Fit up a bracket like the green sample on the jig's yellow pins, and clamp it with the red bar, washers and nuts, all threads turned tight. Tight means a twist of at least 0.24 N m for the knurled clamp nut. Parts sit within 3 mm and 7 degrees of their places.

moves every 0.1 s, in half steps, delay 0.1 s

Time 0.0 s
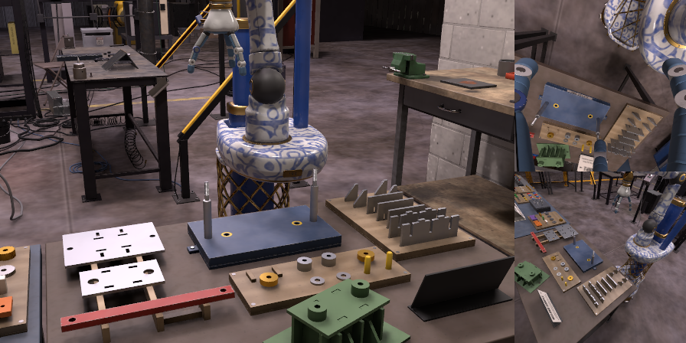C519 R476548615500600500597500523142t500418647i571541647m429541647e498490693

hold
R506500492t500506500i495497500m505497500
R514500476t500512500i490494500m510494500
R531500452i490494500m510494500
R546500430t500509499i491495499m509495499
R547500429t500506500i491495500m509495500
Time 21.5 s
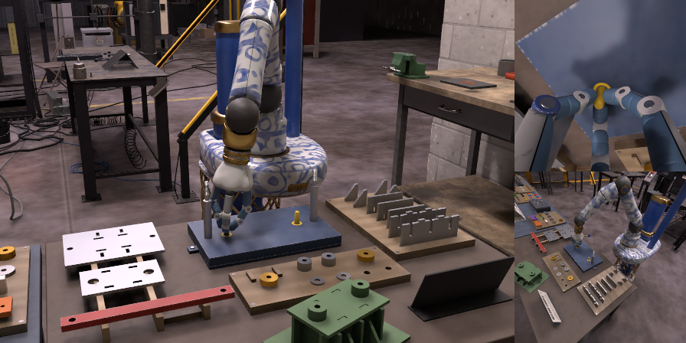C519 R483624530485599494582509444008t500487646i511506646m491506647e504506592

R500488500t500499499i501501499m498501499
R500478500t500498499i502501499m498501499
R500474500t500496499i504502499m497502499
R500476500t500497500i503502500m496502500
R500486500t500498501i503502501m496502501
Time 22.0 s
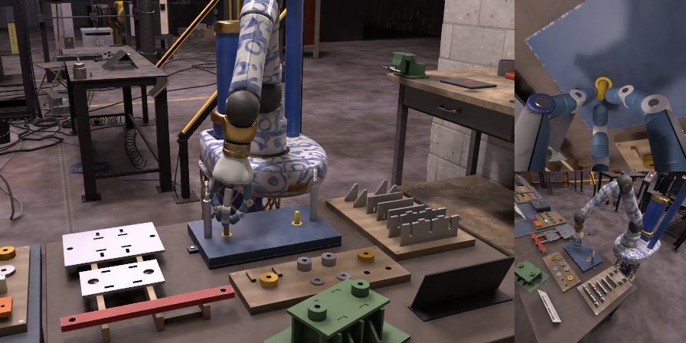C519 R483619530485599494582509444015t500483645i514508645m488507646e504504594

Rt500499501
Rt500499501m498501501
hold
R499496502
R499484502498502499500
R497464501493504497500t500497500i503501500m497502500
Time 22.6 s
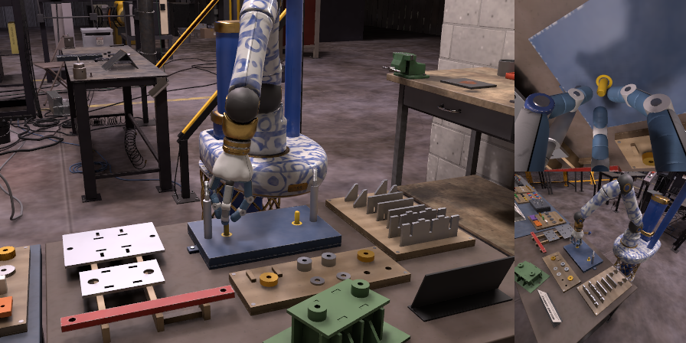C519 R483618530485599494582509444021t500481646i516509646m484509647e504504595

R495436502486506492500t500495500i505503500m495503500
R491412507481510488500
R484400513476512484500
R473400519475514483500
R450418531473514482500
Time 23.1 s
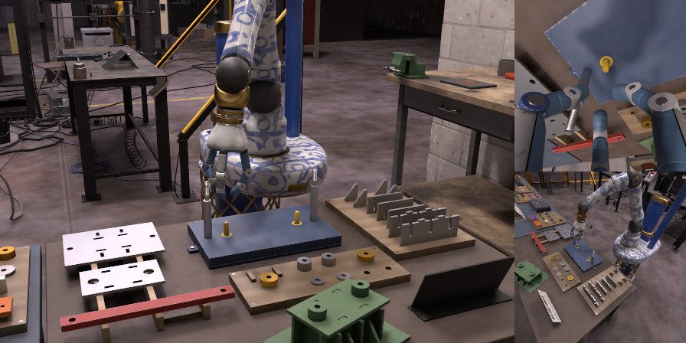C519 R481600531492598481578494438031t500477646i520512646m480512647e501495610

R430440543474514480500
R414468546475514481500
R402488544477512482500
R393500534479512483500
R390502524482510482500
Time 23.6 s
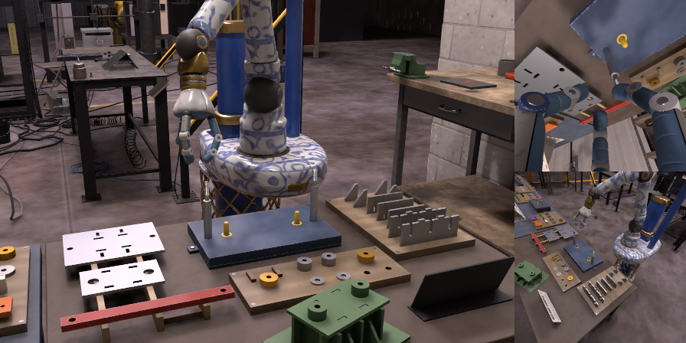C519 R463587541505591459567467433032t500476646i521512646m479512647e496490627

R390502515482510482500
R390502509479510483500
R390508504477510482500
R391518502478510480500
R398538501477512477500
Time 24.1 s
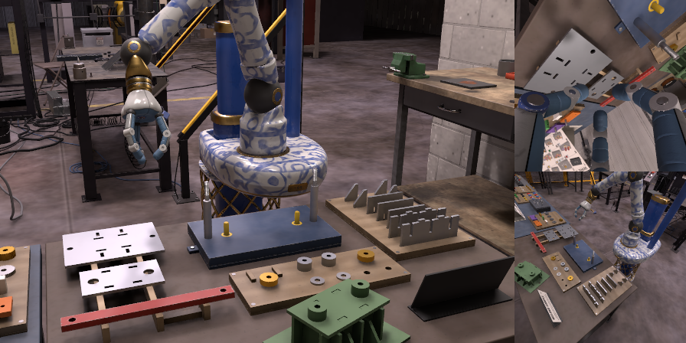C519 R435587544515581443553445436032t500476646i521512646m479512647e482495620

R410560502476512475500
R432582502475512472500
R452596502475510472500
R470604500478510476500
R485600500481508479500
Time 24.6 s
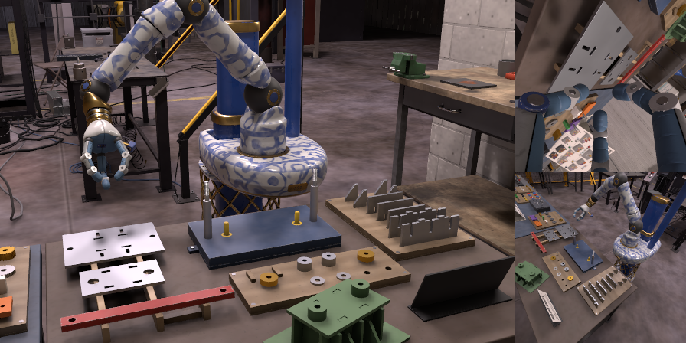C519 R413603544527562426532422446032t500476646i521512646m479512647e455512612

R496580500487506484500
R500552500491504490500
R504526500
hold
hold
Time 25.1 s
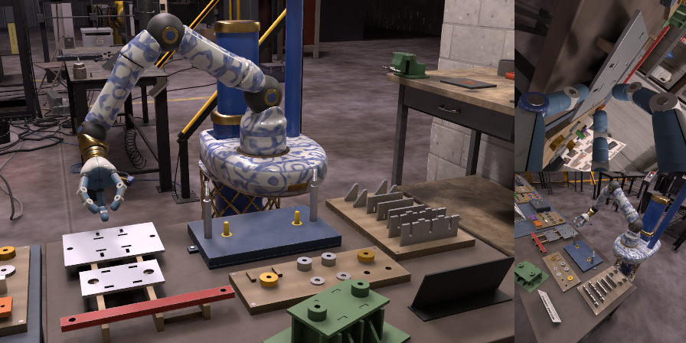C519 R411620543530550419519413454032t500476646i521512646m479512647e441527611

R500500500
R501502498
R505508493
R509518484
R512524477499500497500
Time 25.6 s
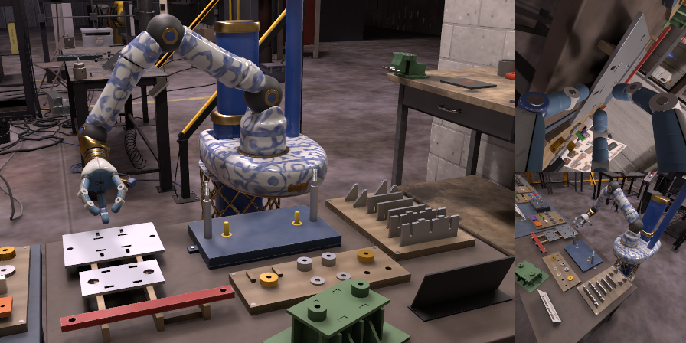C519 R412621543530550419519413454032t500476646i521512646m479512647e441527611

R512526472
R512520470500500500500
R513512469e507508477
R513504469
R513502469
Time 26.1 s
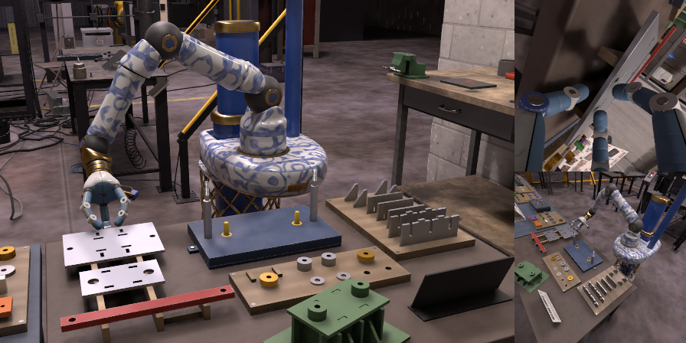C519 R415626535531549419518413454032t500476646i521512646m479512647e441531606

R510500470
R509498473t500502500i498499500m503498500
R506502485t500504500i496498500m505497500
R502504494t500504500
Rt500504500i496498500m505497499
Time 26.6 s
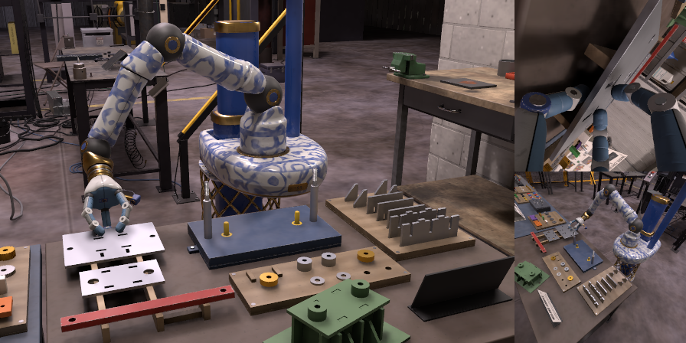C519 R417627529531550419518413454026t500479646i519511646m482511647e442532603

Rt500504500i496497500m505496499
Rt500504500
Rt500504500i496497500m504496500
Rt500504501i496496500m505496500
Rt500499500i495496499m500498499
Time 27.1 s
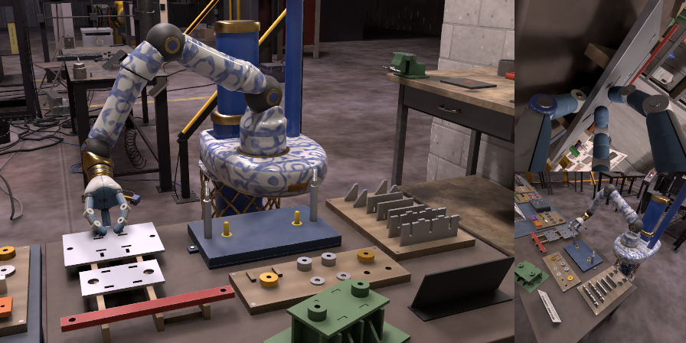C519 R417627529531549419518413454018t500484647i515510647m486510647e442532603

Ri495495499
Rt500499499i494495499
Rt500514494i485489491m517489491
Rt500526486i472481477m530481478
Rt500534478i465476463m538476465
Rt500532478i470478468m531477468
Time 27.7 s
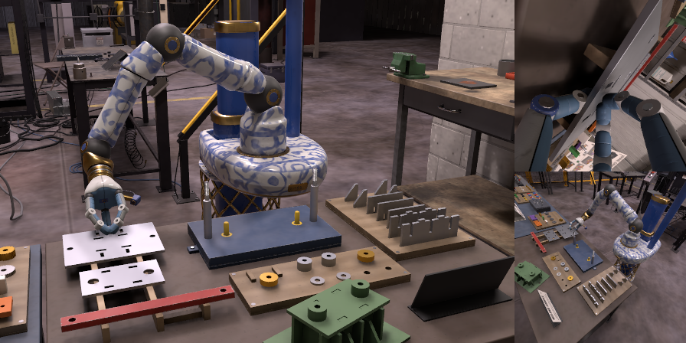C519 R417627529531549418518413455006t500486646i505508644m494508644e442532603

Ri471478469m530478469
hold
hold
R500498500506500502500
R500490500509500504500
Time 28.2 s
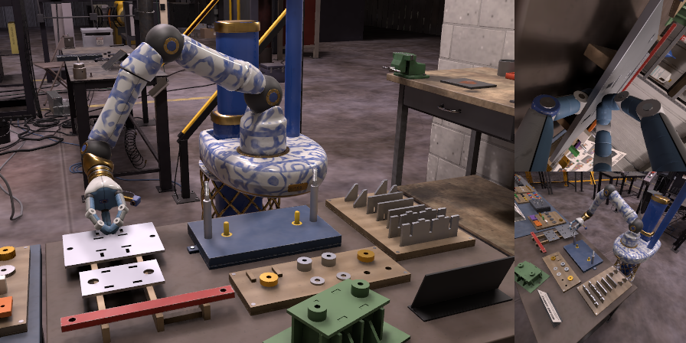C519 R417627529531548418518412456005t500487646i505508644m495508644e441533603

R501480498515500506500
R502470496519500506500
R502462494523500507500
R504456491527500509500
R505448487530498512500i471479470
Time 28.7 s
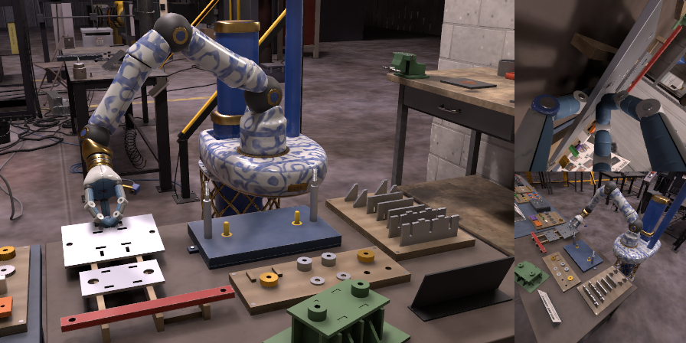C519 R418621528528559424521419445004t500487646i505507644m495507643e447526602

R508442482531498513500m529479470
R508440475526500511500
R510440470518500508500
R513444464
R517448459504500502500m529481471
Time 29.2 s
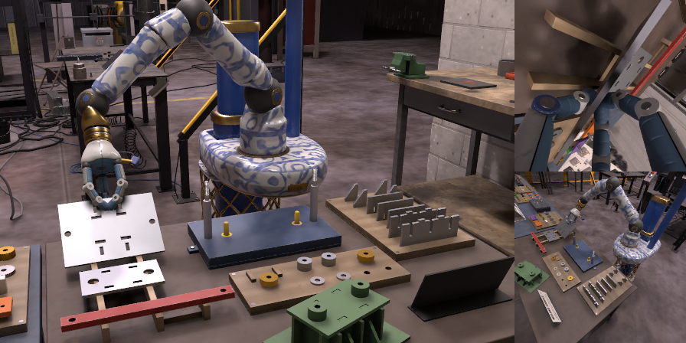C519 R420607522523575439528434430001t500487646i505504643m496504643e461516598

R517454455502500501500t500530479
R517460453502500501500
R514466460
R511468474
R505466487m529481470
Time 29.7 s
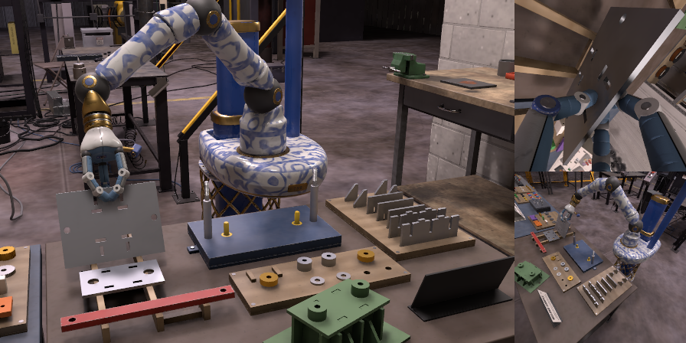C519 R424598511523577440528436428001t500489645i505505644m496505643e467515595

R506462496
R519462497
R536462496
R552468494
R564476492496500498500
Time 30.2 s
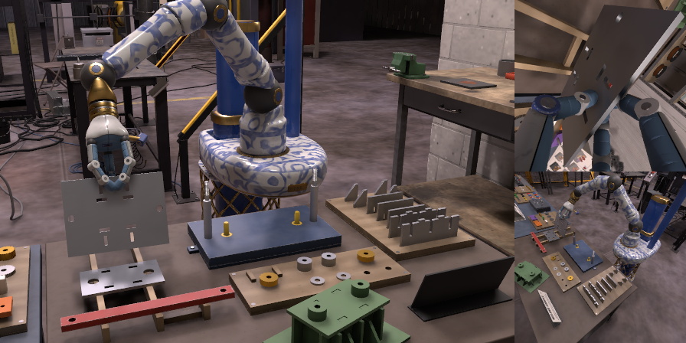C519 R430591509522577440528436428001t500489645i505505644m496505644e471512596

R570482494
R575482497
R580484501
R585488505
R589490511
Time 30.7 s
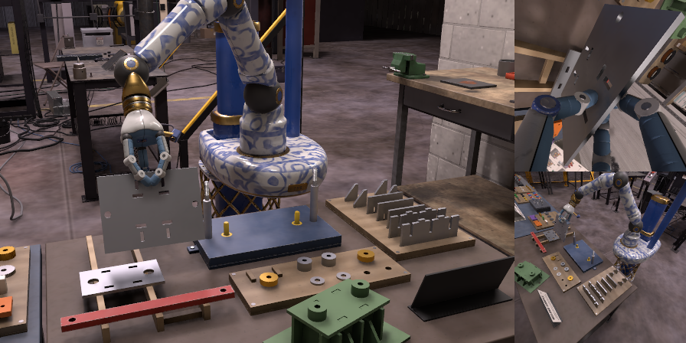C519 R449589507522576439528435429001t500489645i505505644m496505644e480504600

R592490514
R591490516
R587492515
R574492514
R558492511
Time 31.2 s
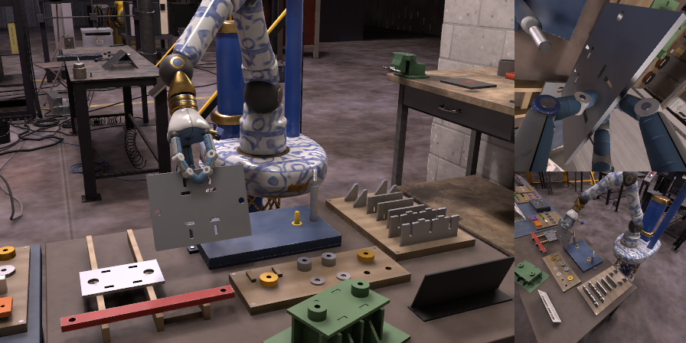C519 R472588510522576439528435429001t500489645i505505644m496505644e490497608

R540492508
R526492506
hold
hold
hold
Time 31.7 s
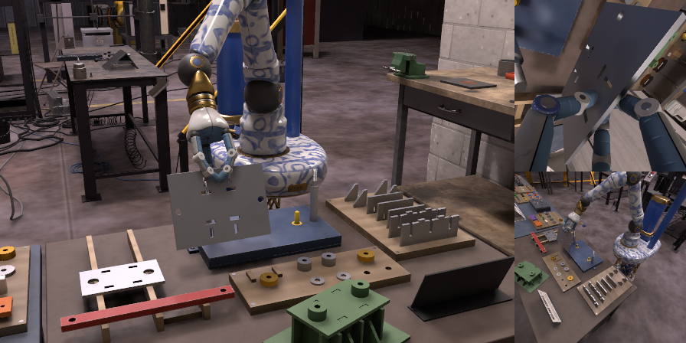C519 R480588511523576439528435429001t500489645i505505644m496505644e494495611

hold
hold
R501490503
hold
hold
